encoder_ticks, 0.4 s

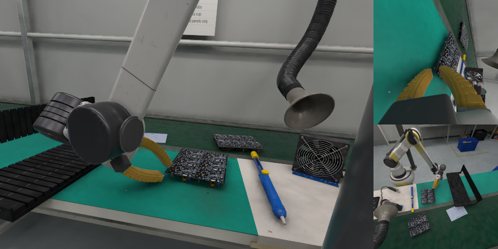R joints -75 54 153 -49 112 18, 329 402 29, 58 -54 -61, 44 -41 80, 19. Torso joints 27. Camera -120 290 282, 96 13 -26, 15 -99 6
1196,2665,3785,1487,3319,2249,19,27

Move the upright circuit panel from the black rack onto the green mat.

1182,2574,3695,1492,3331,2260,69,27
